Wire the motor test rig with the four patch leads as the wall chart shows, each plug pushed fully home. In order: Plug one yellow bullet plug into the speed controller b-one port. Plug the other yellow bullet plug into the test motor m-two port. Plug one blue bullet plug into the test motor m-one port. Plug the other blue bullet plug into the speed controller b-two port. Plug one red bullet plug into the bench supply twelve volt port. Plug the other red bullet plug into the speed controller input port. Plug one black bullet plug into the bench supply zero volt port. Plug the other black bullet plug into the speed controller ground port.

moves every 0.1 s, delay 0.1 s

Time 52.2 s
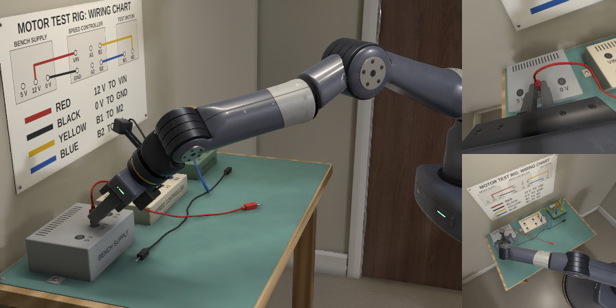C519 R436609493432569524533500594011e549551517

R500502501
R502498501
R502497501
hold
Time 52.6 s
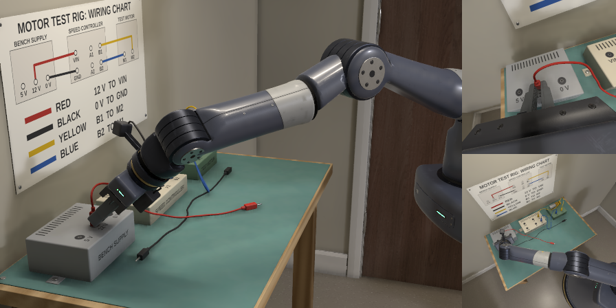C519 R436610493432570523533500595011e549551517

hold
R502498501500501500513
R501499501
hold
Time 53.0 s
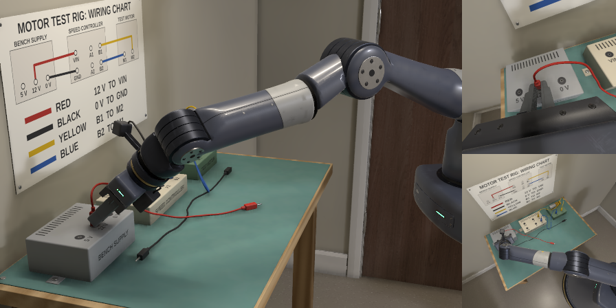C519 R436610493432570524533500594016e549551517

hold
hold
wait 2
R507493499500500500507
R514486497
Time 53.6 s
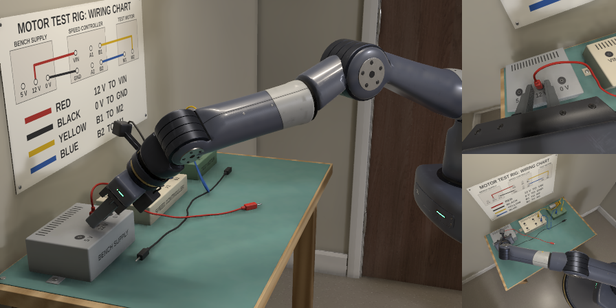C519 R436610493432570524533500594024e549551517

R521476499500498497500
R528472505500497493500
R537474517501494485500
R543482527502490477500
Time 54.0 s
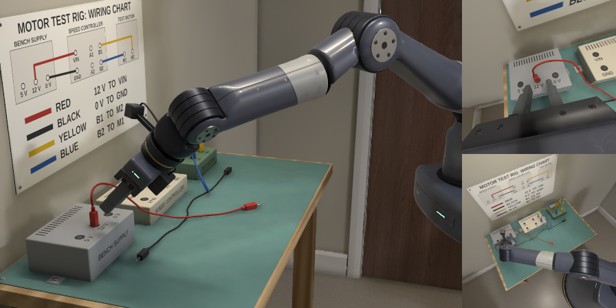C519 R445601492435573522531498595031e554537518

R545489534502488472500
R544496536502488470500
R543501537502488470500
R543503538501488470500
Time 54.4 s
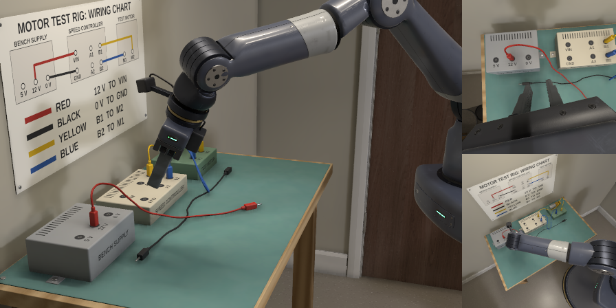C519 R464596506464592517512487598031e560522529

R543506539502488470500
R541508539502488471500
R541512539502488470500
R539515538502488470500
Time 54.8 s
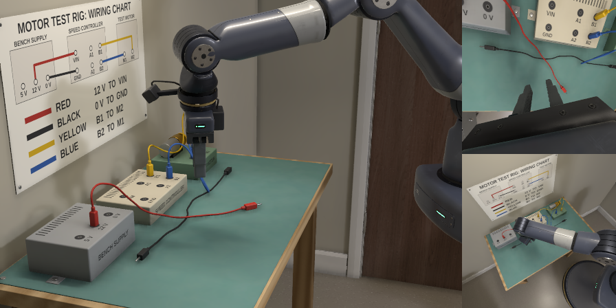C519 R482599522503599516487485598031e558520537

R539520538502488470500
R536523536503489471500
R529525530502490475500
R522526522501492480500
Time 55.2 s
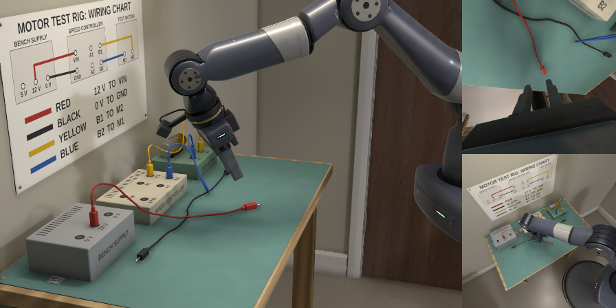C519 R499607537541588523465492593031e551527541

R515524515501495487500
R508520508501497493500
R504513504
R502507502500499499500
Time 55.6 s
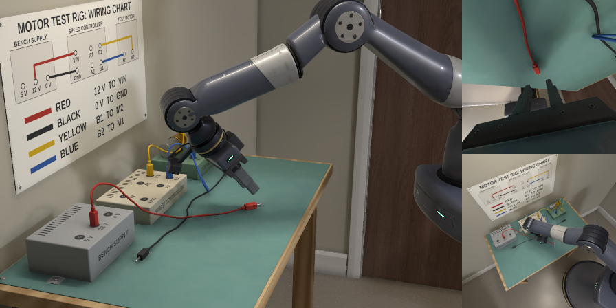C519 R505618544557577528456500590031e546536542

hold
hold
hold
R500506501500500500491
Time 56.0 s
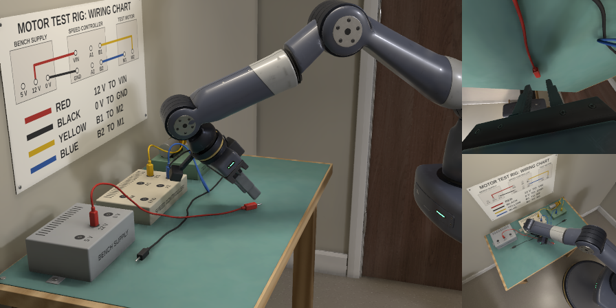C519 R506620544557577529455500589031e546537542

R499513502
R499515501
R501513501
R501509501
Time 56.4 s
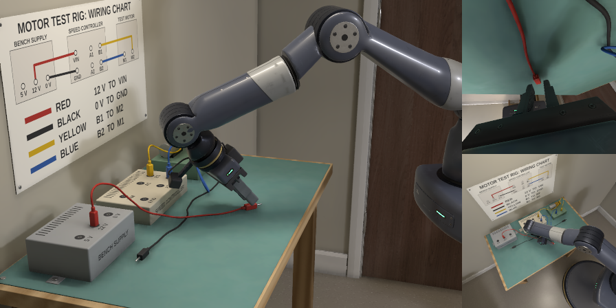C519 R505624545558577529455500589022e544540542

R501504501
R501501500
R501500500
R501500500500500500478
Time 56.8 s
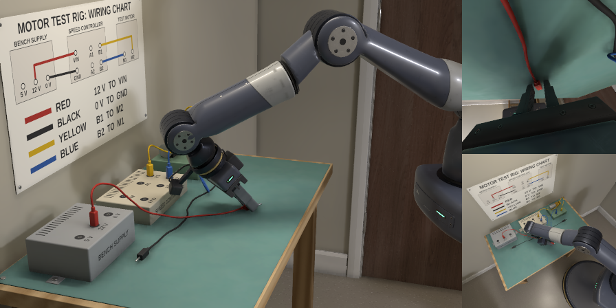C519 R505627545558577529455500589022e544541542

hold
R501499501
hold
hold
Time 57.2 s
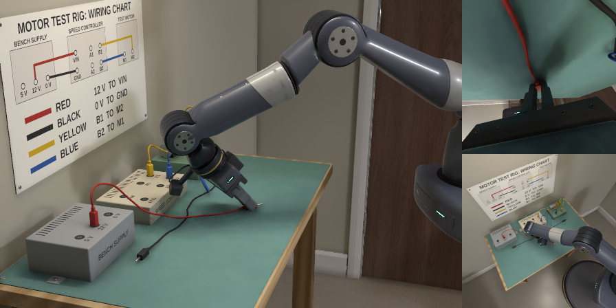C519 R505627545558577529455500589011e544542542

hold
R499491500499500502500
R497481500498500505500
R490472500495500512500
R481467499491500518500
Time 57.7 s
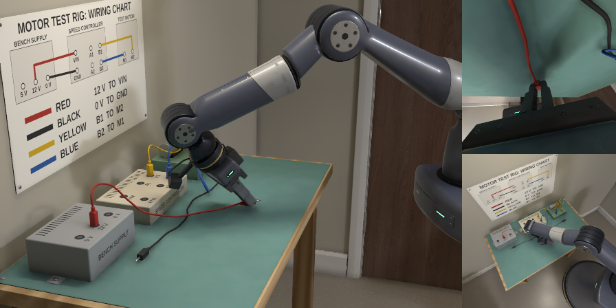C519 R505623545555579528455500589011e545538542

R471467497487500524500
R463470496486500527500
R458475496485500529500
R455480496485500529500
